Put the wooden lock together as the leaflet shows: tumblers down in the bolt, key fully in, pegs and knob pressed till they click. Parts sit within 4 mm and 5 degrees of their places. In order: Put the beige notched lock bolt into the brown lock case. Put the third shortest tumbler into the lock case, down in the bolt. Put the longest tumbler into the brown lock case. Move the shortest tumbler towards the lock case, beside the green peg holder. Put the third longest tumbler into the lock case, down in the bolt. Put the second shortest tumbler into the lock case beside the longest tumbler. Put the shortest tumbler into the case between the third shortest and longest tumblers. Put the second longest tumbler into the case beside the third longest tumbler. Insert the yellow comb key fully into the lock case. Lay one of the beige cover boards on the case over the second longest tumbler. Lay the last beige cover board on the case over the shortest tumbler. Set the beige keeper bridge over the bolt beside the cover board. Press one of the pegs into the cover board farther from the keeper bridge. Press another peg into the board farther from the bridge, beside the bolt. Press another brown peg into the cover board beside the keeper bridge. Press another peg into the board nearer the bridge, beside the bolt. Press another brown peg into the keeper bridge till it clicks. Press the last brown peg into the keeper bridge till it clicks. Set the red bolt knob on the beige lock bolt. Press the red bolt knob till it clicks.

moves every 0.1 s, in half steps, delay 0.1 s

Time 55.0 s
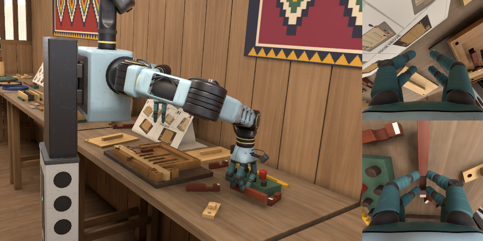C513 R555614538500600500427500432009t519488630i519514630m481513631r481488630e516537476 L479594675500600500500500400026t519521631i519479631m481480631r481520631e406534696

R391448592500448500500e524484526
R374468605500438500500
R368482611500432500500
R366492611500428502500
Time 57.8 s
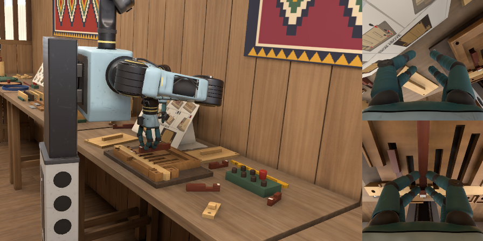C513 R473608609500600500559500419009t519488630i519514630m481513631r481488630e525543553 L479595676500600500500500400026t519521631i519479631m481480631r481520631e406534696

R500500496
hold
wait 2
R500504494508498507500
R503510492515496511500
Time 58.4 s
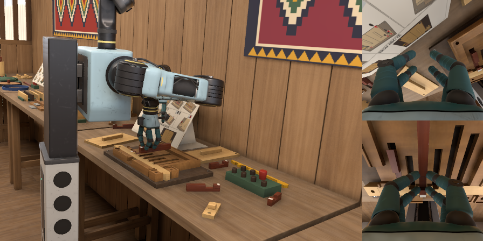C513 R473608608500600500559501420009t519488630i519514630m481513631r481488630e525543553 L479595676500600500500500400026t519521631i519479631m481480631r481520631e406534696

R505514492515496511500
R503514492
R502510494502498502500
R502508494498500498500
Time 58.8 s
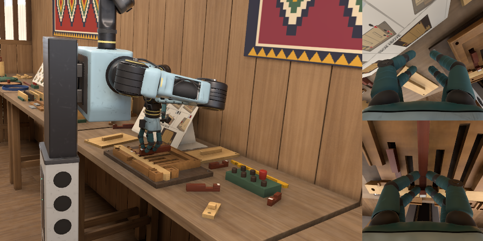C513 R474611607494600507561509421009t519488630i519514630m481513631r481488630e527544547 L479594675500600500500500400026t519521631i519479631m481480631r481520631e406534696

R500510498494500496500
R496514502492500493500
R496514502
R496512500
